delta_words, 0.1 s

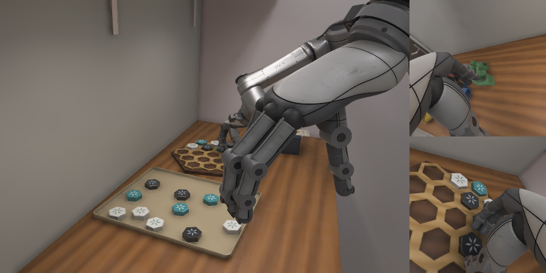R 107 475 1110, -1 100 -1, -48 0 88, 44, tips 14 20 134, 26 81 136, 7 79 135, -11 46 62. L 92 163 293, 0 100 0, 95 0 32, 104, tips 9 10 133, 25 -112 135, 6 -113 135, -11 -113 131. Base. Camera 514, 2 36 93, 100 -4 0

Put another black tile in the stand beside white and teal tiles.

R up 9 near 2 ccw 1 open 1t500499500i500500500m500501499r500500500 L right 0 B500500500
